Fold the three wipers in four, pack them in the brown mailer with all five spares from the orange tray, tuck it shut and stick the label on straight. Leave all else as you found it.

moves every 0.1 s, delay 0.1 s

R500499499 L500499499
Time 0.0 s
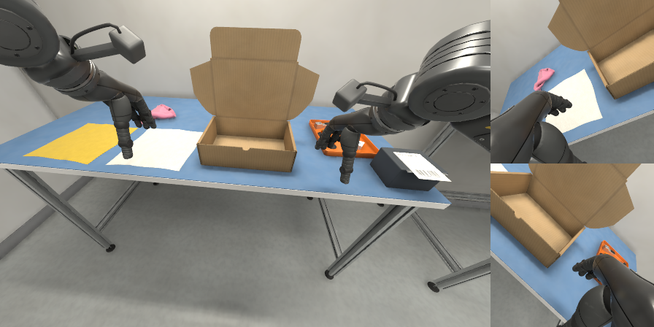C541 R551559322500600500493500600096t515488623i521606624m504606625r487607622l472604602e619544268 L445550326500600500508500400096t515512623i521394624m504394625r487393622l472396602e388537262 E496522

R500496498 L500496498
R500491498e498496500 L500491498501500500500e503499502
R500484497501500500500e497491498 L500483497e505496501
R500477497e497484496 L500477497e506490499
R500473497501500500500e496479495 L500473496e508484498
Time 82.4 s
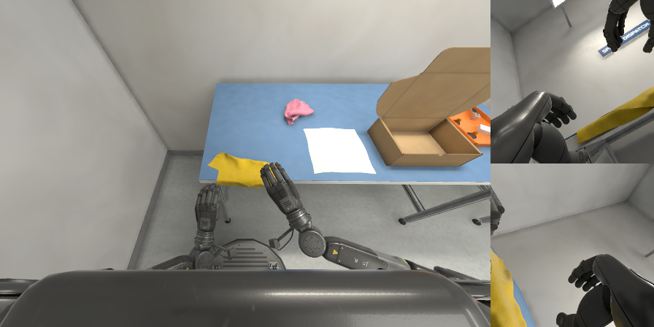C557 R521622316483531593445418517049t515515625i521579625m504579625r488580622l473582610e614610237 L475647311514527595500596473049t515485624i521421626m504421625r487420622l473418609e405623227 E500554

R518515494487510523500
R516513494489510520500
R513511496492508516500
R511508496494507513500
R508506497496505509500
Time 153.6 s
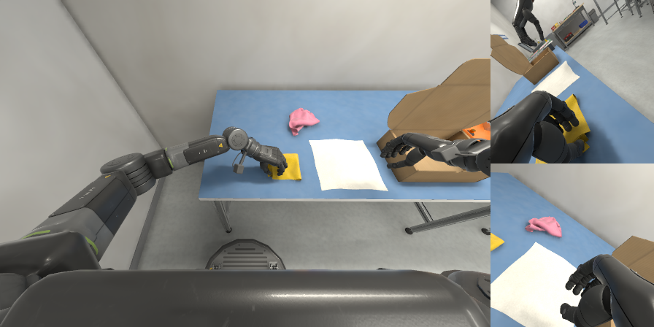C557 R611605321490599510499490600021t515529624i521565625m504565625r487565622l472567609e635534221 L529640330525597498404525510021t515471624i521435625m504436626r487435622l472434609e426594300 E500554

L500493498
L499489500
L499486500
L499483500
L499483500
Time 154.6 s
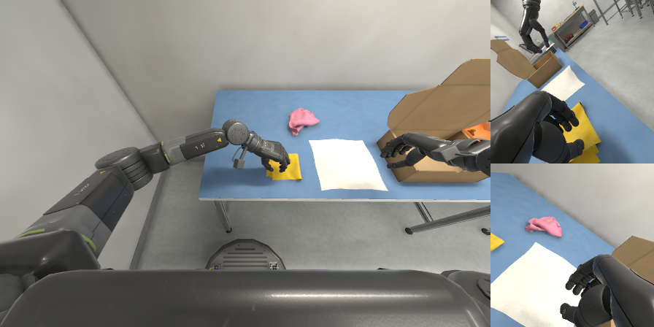C557 R611605321490599510499490600021t515529624i521565625m504565625r487565622l472567609e635534221 L529633329525597498404525510020t515470624i521435625m504436626r487435622l472434609e425591302 E500554

L483488502500491497500
L475482504500487496500
L473480504500485496500
L471478505500483496500
L471479505500484495500
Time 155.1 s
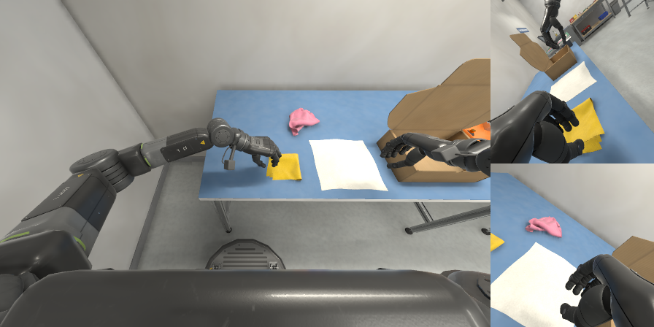C557 R611605321490599510499490600021t515529624i521565625m504565625r487565622l472567609e636534221 L520626331529596503405529492020t515470624i521435625m504436626r487435622l472434609e414589299 E500554

L474481505500486496500
L479485504500488497500
L487490502500493498500
hold
hold
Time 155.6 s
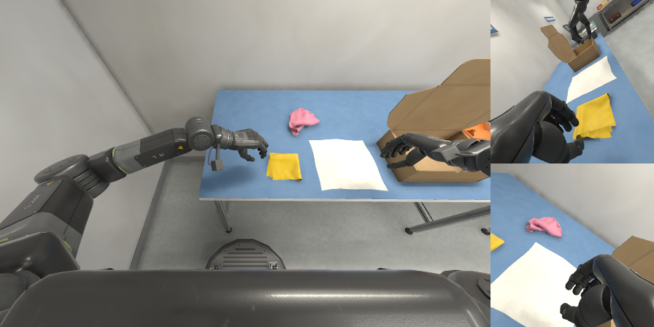C557 R611605321490599510499490599021t515529624i521565625m504565625r487565622l472567609e636534221 L511618333533594509410535474020t515470624i521435625m504436626r487435622l472434609e401587293 E500554

hold
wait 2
L500498500500500499500
L501495499500501497500
L503491496500502495500e498498500
L505486494500503492500e497497499
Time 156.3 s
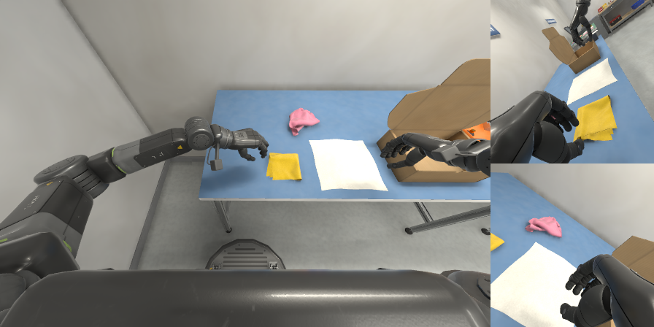C557 R611605321490599510499490600021t515529624i521565625m504565625r487565622l472567609e636534221 L511618333535593509410536474020t515470624i521435625m504436626r487435622l472434609e401587292 E500554

L507481493500503489500e496498498
L507475493501503485500e495500496
L507470493501502482500e493500495
L506464495501501480500e493499495
L504460498501499479500e493499494
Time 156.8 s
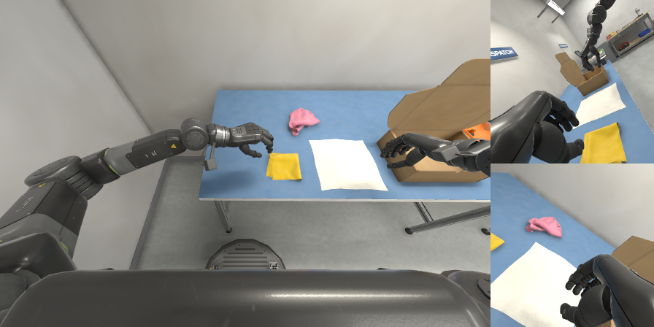C557 R611605321489599510499490600021t515529624i521565625m504565625r487565622l472567609e636534221 L516606329556582508420556479020t515470624i521435625m504436626r487435622l472434609e399586291 E500554

L501456502502496477500e492499494
L496454507502493477500e491499493
L490453513501489477500e490500492
L485455518500485478500e490499491
L479461523498481480500e490499491
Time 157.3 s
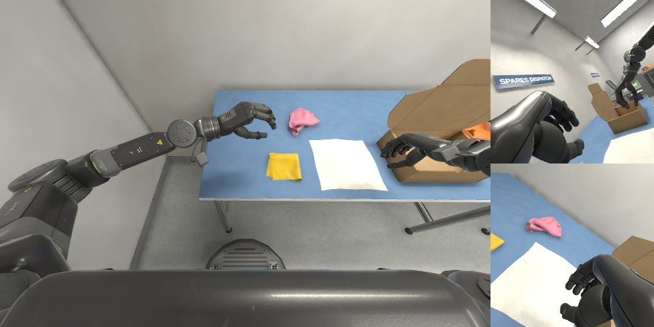C557 R611605321489599510499490600021t515529624i521565625m504565625r487565622l472567609e636534221 L515583333581556518449582474020t515470624i521435625m504436626r487435622l472434609e394585288 E500554

L473467528496478483500e490499490
L467478532494476487500e490499490
L464489532492475492500e490498490
L460499531489473496500e490498490
L459510527486474501500e491497491
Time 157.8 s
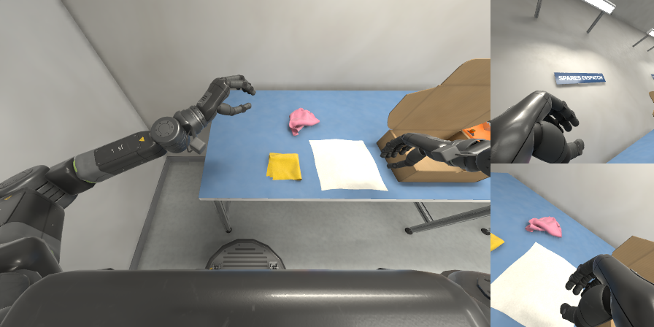C557 R611605321490599510499490600021t515529624i521565625m504565625r487565622l472567609e636534221 L501570348579540547483587453020t515470624i521435625m504436626r487435622l472434609e389584283 E500554

L459520522484476505500e490497491
L460529515482479509500e491496491
L462535506480481512500e491496491
L464538499479484514500e492495492
L467539491479488516500e492496492
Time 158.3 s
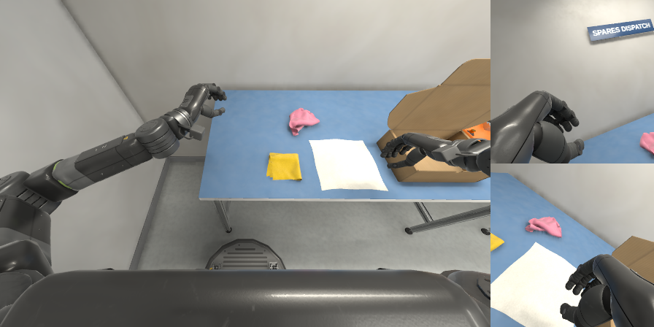C557 R611605321490599510499490599021t515529624i521565625m504565625r487565622l472567609e636534221 L480584356552564557497568426020t515470624i521435625m504436626r487435622l472434609e384583278 E500554

L470538486479492516500e493496492
L473536481479495516500e493496493
L477531479481498515500e494496494
L481526478483499513500e495497495
L484521479485500511500e496497496
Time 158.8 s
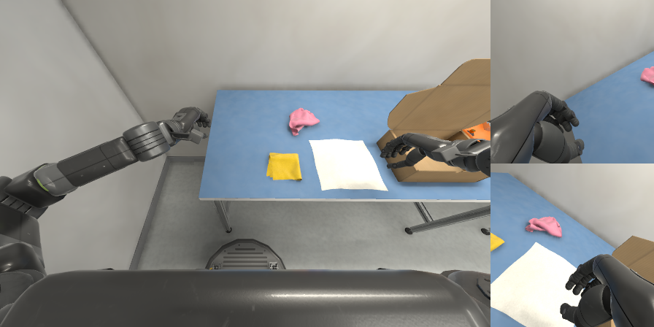C557 R611605321489599510499490600021t515529624i521565625m504565625r487565622l472567609e636534221 L466602347526590534491538408020t515470624i521435625m504436626r487435622l472434609e380581274 E500554

L487517481488501509500e497498497
L490512486491501507500e498498498
L493507491494501505500e499499499
L496503495
hold
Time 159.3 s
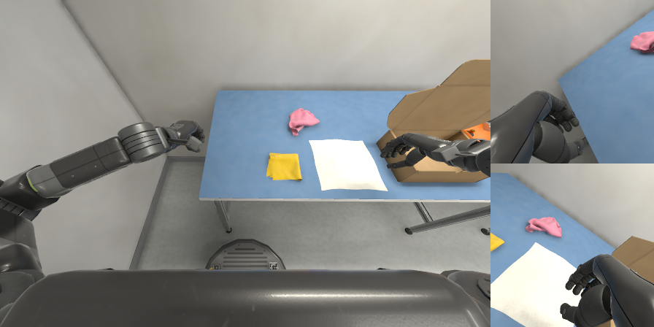C557 R611605321490599510499490599021t515529624i521565625m504565625r487565622l472567609e636534221 L461610339515597519487521403020t515470624i521435625m504436626r487435622l472434609e379580272 E500554

L499500500499500500500
L500499501
hold
hold
B499496500
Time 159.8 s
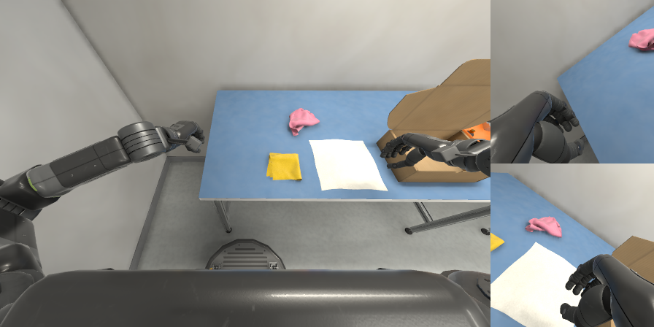C557 R611605321490599510499490600021t515529624i521565625m504565625r487565622l472567609e636534221 L461610338514597518486520403020t515470624i521435625m504436626r487435622l472434609e379580273 E500554

B498489500
B496479500
B495471500
B493463500
B492456500
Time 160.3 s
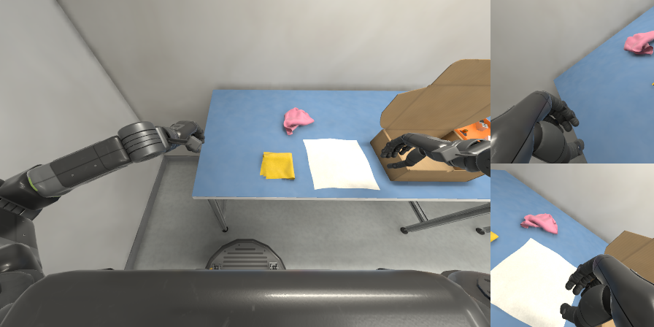C557 R612605321490599510499490600021t515529624i521565625m504565625r487565622l472567609e635534221 L461610338515597518486520403020t515470624i521435625m504436626r487435622l472434609e378580273 E500554

B491450500
B490444501
B489440501
B488437500
B488435500
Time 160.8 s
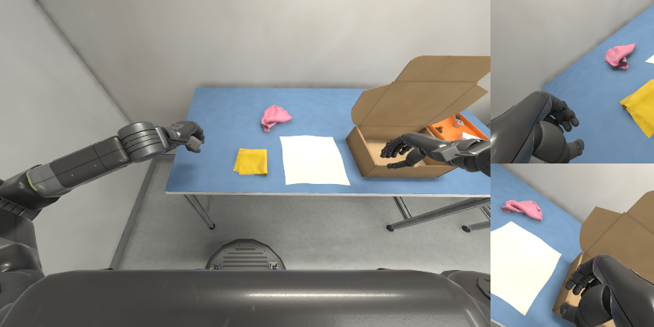C557 R611605321490599510499490600021t515529624i521565625m504565625r487565622l472567609e633534221 L461610338514597518486520403020t515470624i521435625m504436626r487435622l472434609e376580273 E500554

B488433500
B488434500
B488434500
B488436501
B489440501
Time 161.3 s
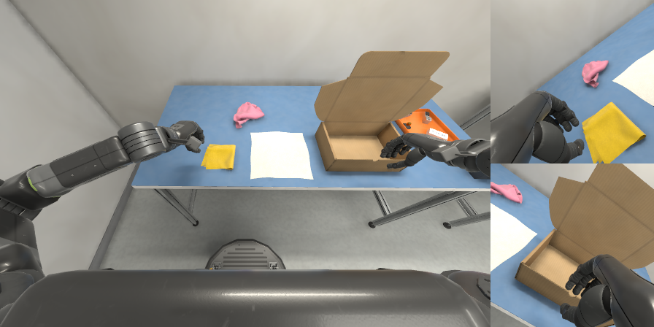C557 R611605321489599510499490599021t515529624i521565625m504565625r487565622l472567609e632534221 L461610338514597518486520403020t515470624i521435625m504436626r487435622l472434609e376580273 E500554

B490445500
B491451500
B492457500
B493464500
B495472500
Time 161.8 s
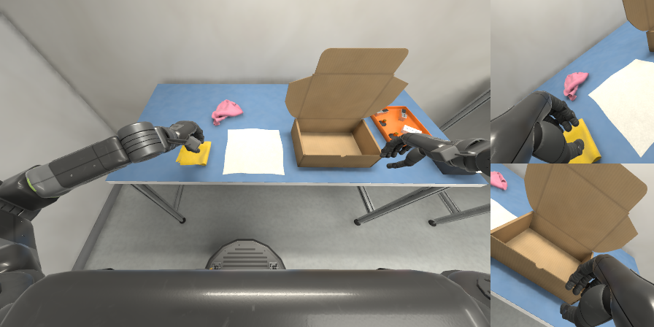C557 R611605321489599510499490599021t515529624i521565625m504565625r487565622l472567609e633534221 L460610338514597518486520403020t515470624i521435625m504436626r487435622l472434609e376580273 E500554

B496480500
B498489500
hold
hold
L498500501
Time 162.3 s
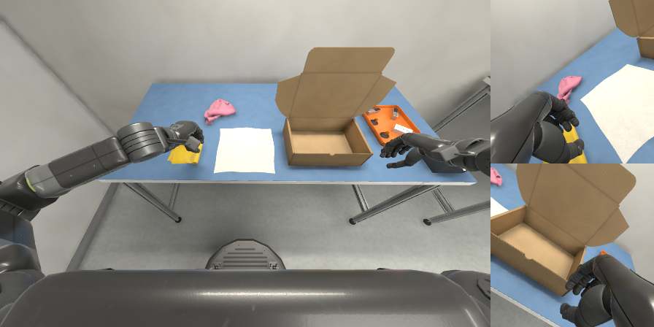C557 R610605321490599510499490599021t515529624i521565625m504565625r487565622l472567609e635534221 L460610338514597518486520403020t515470624i521435625m504436626r487435622l472434609e378580272 E500554

hold
hold
hold
hold
hold
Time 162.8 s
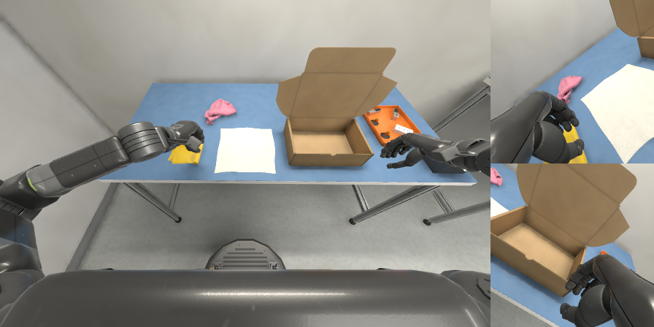C557 R611605321489599510499490599021t515529624i521565625m504565625r487565622l472567609e636534221 L461610338514597518486520403020t515470624i521435625m504436626r487435622l472434609e379580272 E500554

R490499500t500498500i500502500m500502500r500503500l500503500 L500500501t500503500i500498500m500498500r500498500l500497500
R481499501t500492500i500508500m500508500r500508500l500508500 L502500502t500509500i500492500m500492500r500492500l500491500
R473499501t500487500i500513500m500513500r500511500l500513500 L503500502t500514500i500487500m500487500r501489500l500488500
R471499502t500488500i500512500m500512500r500512500l500512500 L503500503t500512500i500488500m500488500r500488500l501490500
R468499501l500507500 L503501503l500493500
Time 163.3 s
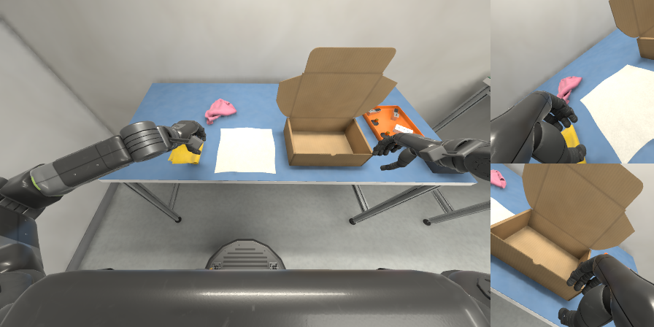C557 R604605321490599510499490599040t515519625i521575625m504575625r487574622l472577609e636536222 L462610339514597518486520403041t515481624i521425625m504425626r488426622l472423609e380580273 E500554

R465499502 L504501503
R463499502 L505502503
R462499503 L505502504
R462499503 L505503504
R460499504 L505503504
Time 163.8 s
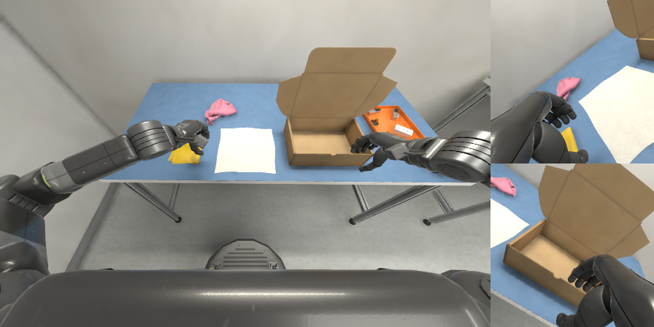C557 R587605322490599510499490600050t515514625i521579625m504579625r487580622l472582609e638543229 L464611341514597518486520403050t515486624i521421625m504421626r487420622l472418609e382582276 E500554

R459500504 L506504503
R458500505 L506504504
R459499505 L506505504
R458499505 L507505504
R458500507 L507505504
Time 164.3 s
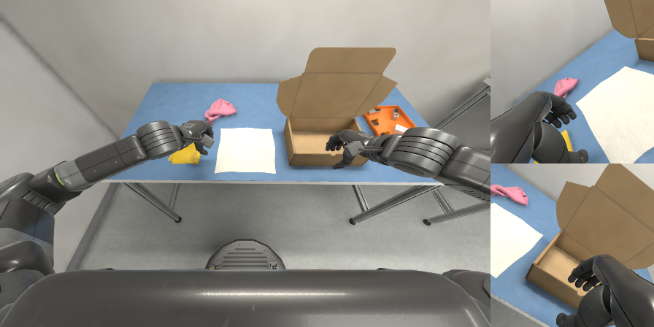C557 R569605324489599510499490600050t515514625i521579625m504579625r487580622l472582609e638559246 L467613342514597518486519403050t515486624i521421625m504421626r487420622l472418609e385584278 E500554

R456502510499498500500e478534551 L507506505499500500500
R455505514498497500500e472531553 L507508505496500501500
R455507519497496499500 L507509505494500501500
R455512522496495499500 L508511505493500502500
R456514525496494499500 L508512506493500502500
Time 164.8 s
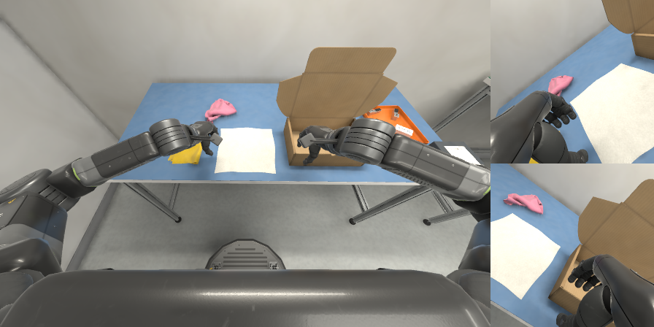C557 R546607330490599506495493600050t515514625i521579625m504579625r487580622l472582609e626575271 L471617344513598512486514402050t515486624i521421625m504421626r487420622l472418609e389586282 E500554

R460516525497494500500 L508514505493500502500
R464517524497494500500 L507514505493500502500
R471519521497495500500 L506515504494500501500
R477520518498496500500 L505515503495500501500
R486520515 L504516502
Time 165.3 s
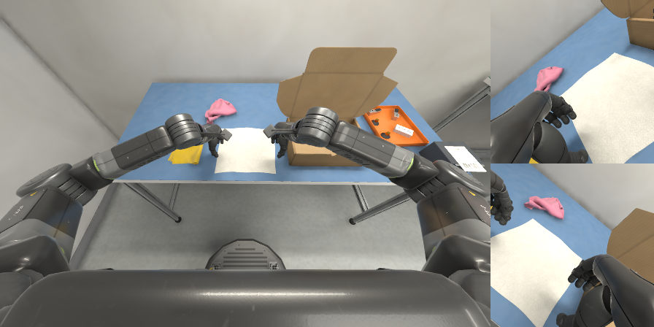C557 R529615341490599499486500599050t515514625i521579625m504579625r487580622l472582609e609585287 L475624347510599501486503401050t515486624i521421625m504421626r487420622l472418609e396588286 E500554

R491522511e491507504 L504516502
R495524509 L502517502
R496527507 L502517502e502504498
R497529506 L502517501
R498529504 L501517501
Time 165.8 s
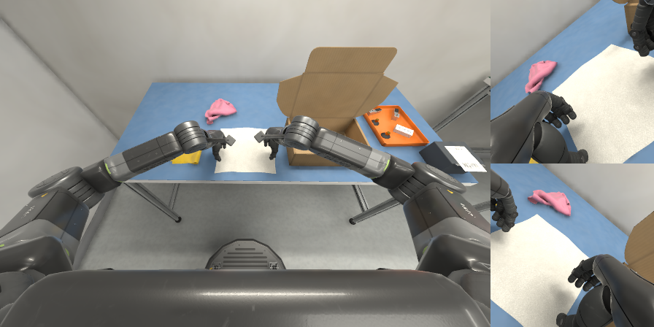C557 R524629347490599498484500599050t515514625i521579625m504579625r487580622l472582609e604589289 L476633348510600499486500401050t515486624i521421625m504421626r487420622l472418609e398592286 E500554

R498527503 L501516500
R499523503 L500513501
R500515501 L501508500
hold
L500499499
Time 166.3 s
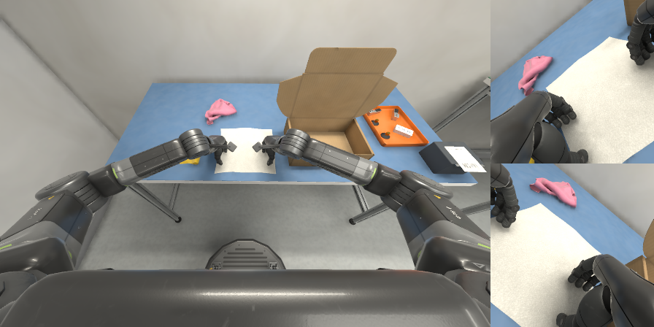C557 R523640349490599498484500599050t515514625i521579625m504579625r487580622l472582609e602594287 L477640349510599499486500401050t515486624i521421625m504421626r487420622l472418609e399594285 E500554

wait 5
R501498499 L501498499
hold
hold
hold
hold
R500500500 L500500499
hold
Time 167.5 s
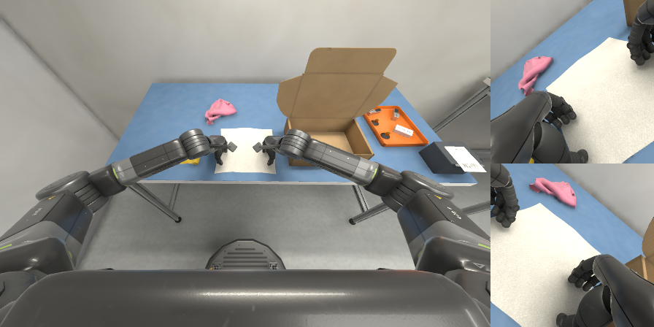C557 R524640349490599498484500599050t515514625i521579625m504579625r487580622l472582609e602594287 L477640349510599499486500401050t515486624i521421625m504421626r487420622l472418609e400594285 E500554

R500501499 L500501499
hold
L500501499
R500500499
L500501499
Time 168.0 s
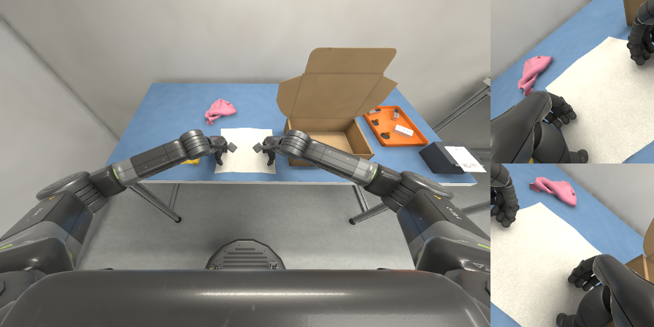C557 R524640349490599498484500599050t515514625i521579625m504579625r487580622l472582609e602595287 L477641349510600499486500401050t515486624i521421625m504421626r487420622l472418609e400595285 E500554

hold
R500500500
L501500499
R500500499
hold
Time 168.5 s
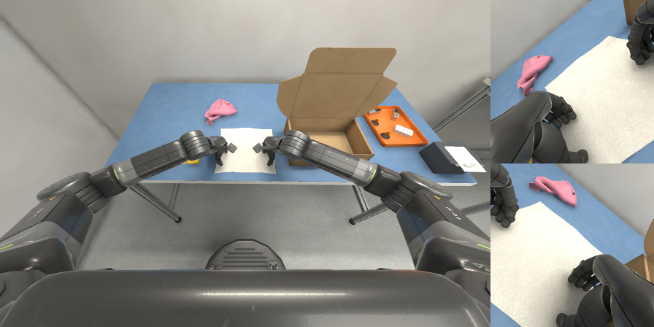C557 R524641349490599498485500599050t515514625i521579625m504579625r487580622l472582609e602595287 L477641349510600499486500401050t515486624i521421625m504421626r487420622l472418609e400595285 E500554

hold
hold
R500499498 L500499498
R500500497 L500500497
R500500495 L500500495
R500500493 L500501492
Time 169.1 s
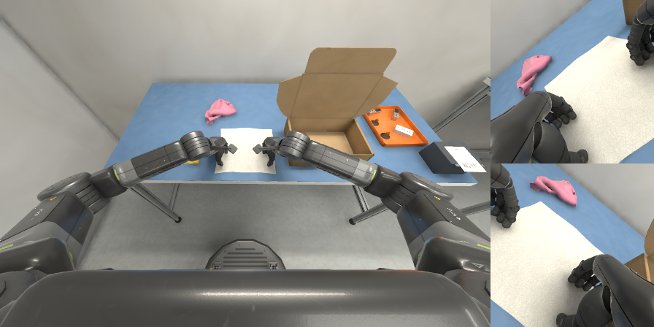C557 R524641349490599498484500599050t515514625i521579625m504579625r487580622l472582609e602595286 L477642348510599499486500401050t515486624i521421625m504421626r487420622l472418609e400595285 E500554

R500500490 L500501490
R499501488 L499501488
R499501487 L499501487
R500501487 L500500487m500503499
R500501487m500497500 L500500487m500504499
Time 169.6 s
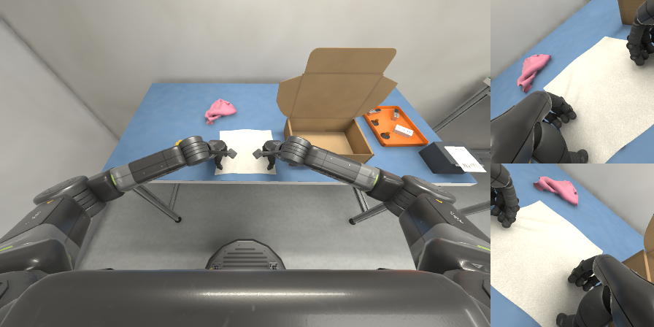C557 R523641345490599499485499599051t515514625i521579625m504582625r487580622l472582609e603596285 L477642344510599499486501401051t515486624i521421625m504418626r487420622l472418609e398596283 E500554

R500501487 L500500487
R500501487m500496500 L500500487
R500501487 L500500488
R500500487m500495500 L500500488m500502500
R500500488 L500500489
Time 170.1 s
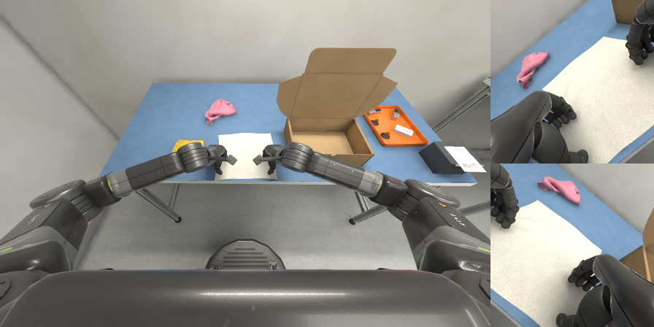C557 R523641339490599499485499599051t515514625i521579625m504581625r487580622l472582609e605597282 L477642338510600499486501401050t515486624i521421625m504421625r487420622l472418609e397597281 E500554

R500500490 L500500490
R500500492m500497500 L500500493m500502501
L500500495
hold
Lm501504500
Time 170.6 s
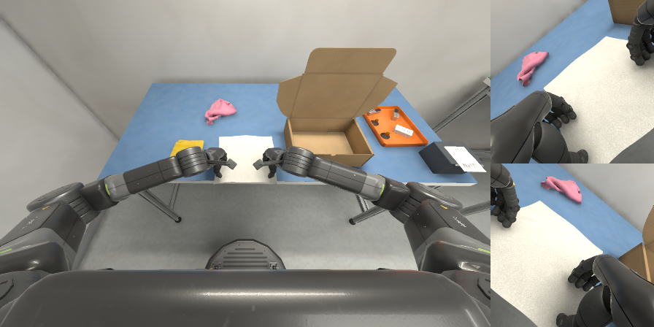C557 R523641335490599499484499599050t515514625i521579625m504579625r487580622l472582609e606597281 L477642335510600499486501401051t515486624i521421625m504419626r487420622l472418609e396597279 E500554

Rm501498500
hold
Lm500505499
R500500498
R500500497 L500501497
R500500496 L500500496
R500500495 L500500495
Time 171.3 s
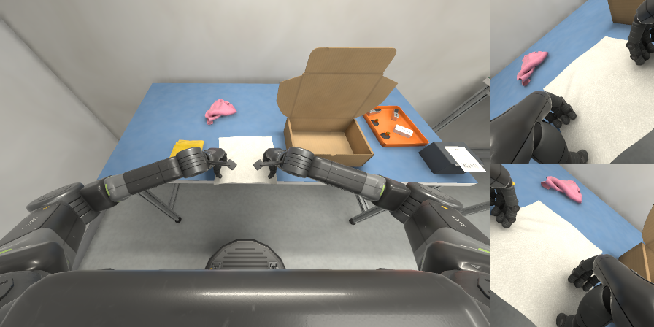C557 R524641335490599499484500599050t515514625i521579625m505579625r487580622l472582609e606597281 L477642335510600499486501401050t515486624i521421625m504422625r487420622l472418609e396597279 E500554

R500500494m499498499 L500500494m500502500
R500500495 L500500495
R500500496 L500500496m500501500
Rm500499500
hold
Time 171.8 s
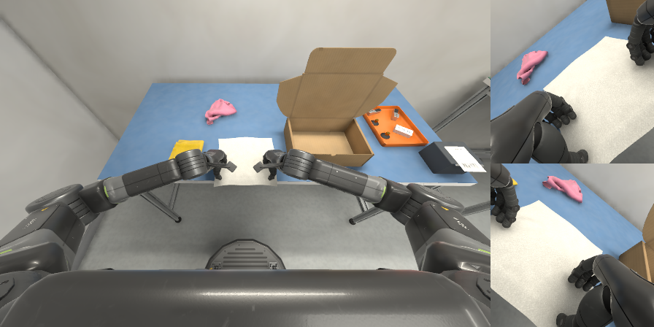C557 R524642333490599499484500599050t515514625i521579625m504578625r487580622l472582609e606598280 L477642333510600499486500401050t515486624i521421625m504422625r487420622l472418609e395598278 E500554

Rm500500501 Lm499501500
hold
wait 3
R500491499m500501500 L499491499m500501500
R500484498 L499483498
R500482498 L499481497
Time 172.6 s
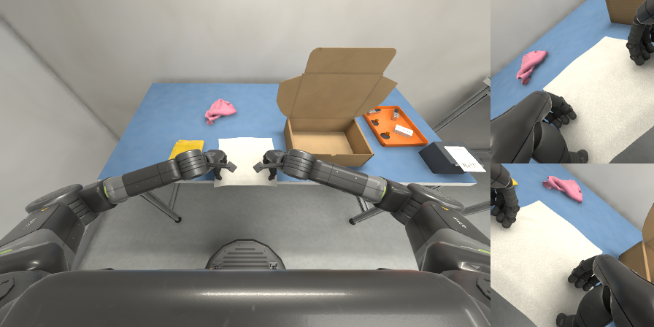C557 R524641333490599499484500599050t515514625i521579625m504579625r487580622l472582609e606597280 L477642333510600499486500401050t515486624i521421625m504421625r487420622l472418609e395598278 E500554

R501487496501500500500 L499487496501500500500m500499500
R502492494503500501500 L498492494503500499500
R502494491506501502500 L498494491506500498500
R502495487510501503500 L497495488510499497500
R503495485513502503500 L497495485513498497500
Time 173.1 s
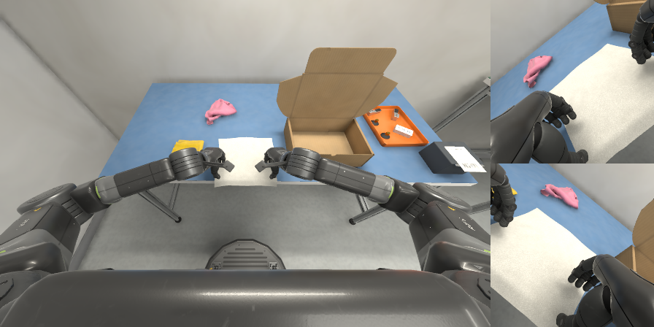C557 R524635331489599503485496599050t515514625i521579625m504579625r487580622l472582609e608596279 L476635330511599503486504401050t515486624i521421625m503421625r487420622l472418609e393596277 E500554

R503497482516502504500 L497496483516498496500
R503498481518502504500 L497497482518498496500
R503498481519502504500e510510471 L497499482519498496500
R504499482520503504500e508510471 L498499482519498496500
R503500484519503503500 L498501484518498497500
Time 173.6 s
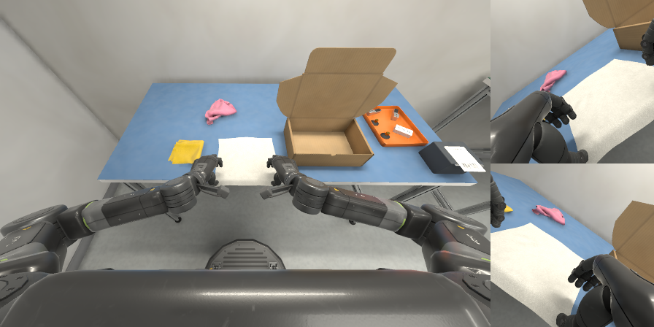C557 R526633324483594529489469594050t515514625i521579625m504579625r487580622l472582609e614601267 L475633324516594530490531406050t515486624i521421625m503421625r487420622l472418609e388601265 E500554

R502502485518502502500 L498501486518498498500e497509475
R502502486517502501500 L498503487517498499500e499509478
R502504487517503501500 L499504488517497499500e501510479
R502506488517503501500 L499506489517497499500
R501507489517503501500 L499506489517497499500
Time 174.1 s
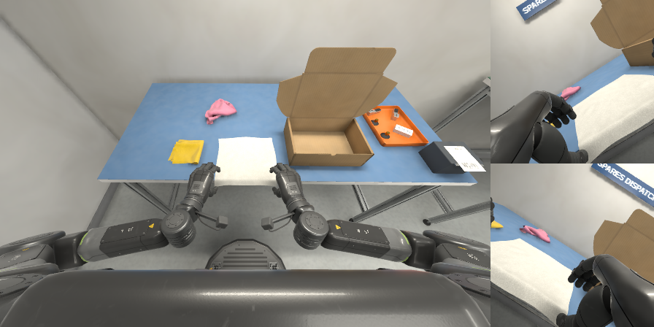C557 R527633317482580557495441581050t515514625i521579625m504579625r487580622l472582609e615606255 L474634318518580557495558419050t515486624i521421625m503421625r487420622l472418609e387605253 E500554

R501508490516503500500 L499508490516497499500
R501508491516503500500 L499508491516497499500
R501509493515502500500 L499509493516498500500
R501510495515501501500 L499509495516498500500
R501510497515501501500 L499510497514499500500
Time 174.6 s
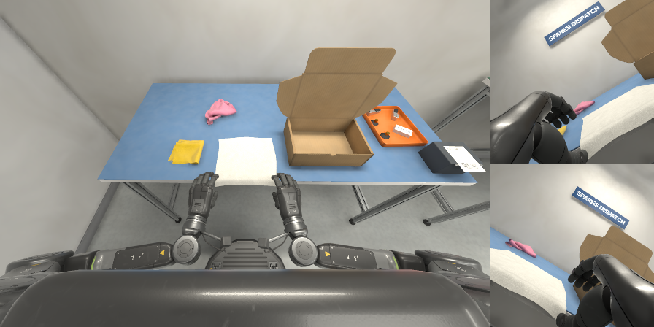C557 R528636313484563576498423563050t515514625i521579625m504579625r487580622l472582609e612611247 L474636314516563576499577436050t515486624i521421625m503421625r487420622l472418609e390611245 E500554

R500511498514501500500 L500511499514499500500
R500511500513501500500 L500512500513500500500
R501513502512501500500e489509504 L500513501513500500500
R501514502511500500500 L499513502511500500500
R500514503511500500500 L499514503510500500500
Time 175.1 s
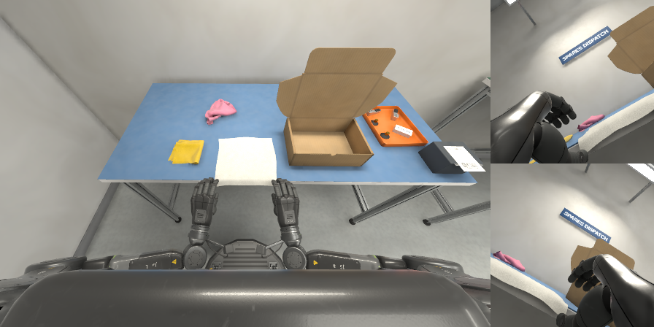C557 R528641312485541590500409541050t515514625i521579625m504579625r487580622l472582609e607615245 L473642313515541590500591459050t515486624i521421625m503421625r487420622l472418609e395615243 E500554

R500513504509500500500 L499513504509500500500
R500511504508500500500 L500512504508500500500
R501507503 L500507503505500500500
hold
hold
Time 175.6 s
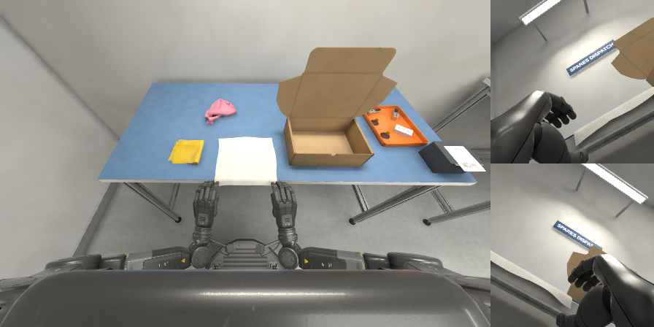C557 R528647313485527595500404527050t515514625i521579625m504579625r487580622l472582609e602619247 L473647314515527595500596473050t515486624i521421625m503421625r487420622l472418609e400619244 E500554

hold
hold
hold
R500501502 L500501502
hold
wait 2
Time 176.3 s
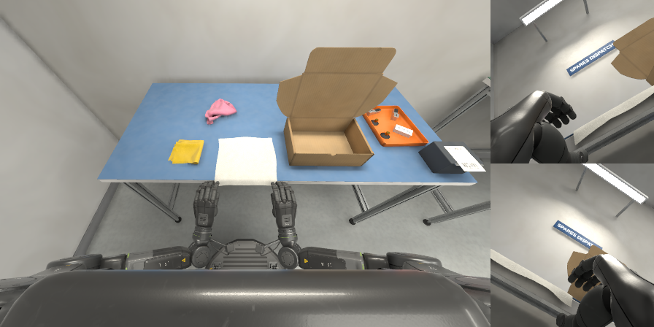C557 R528647314485527595500404527050t515514625i521579625m504579625r487580622l472582609e602619247 L473647314515527595500596473050t515486624i521421625m503421625r487420622l472418609e400619245 E500554

R500499503 L500500504
R500499506501500500500 L500500507
R500499509 L501500509
R500500511 L501499510
R500499512 L501498512e503500509
R500498512 L500498513500499499500
